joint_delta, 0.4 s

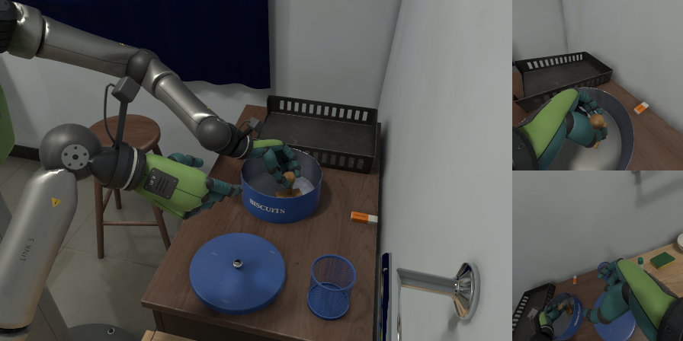R joints 37 30 -27 128 28 -85 105, 551 -95 1118, 38 76 -53, 82 -54 -18, 45, tips 15 7 124, 15 88 125, 6 44 74, -10 40 66, -22 39 59. L joints 54 32 -72 89 7 -74 137, 689 168 900, 58 -32 -75, -49 -87 -1, 26, tips 15 -26 124, 22 -67 125, 4 -67 126, -13 -61 121, -28 -63 109. Camera 632 -610 1548, -3 78 -63, 100 4 1

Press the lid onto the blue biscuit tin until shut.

R442472378465294488545469t501514499i501485499m500500498r500501499l501501499 L534561540615560424460522t500510500i500489500m500489499r500484500l500484500
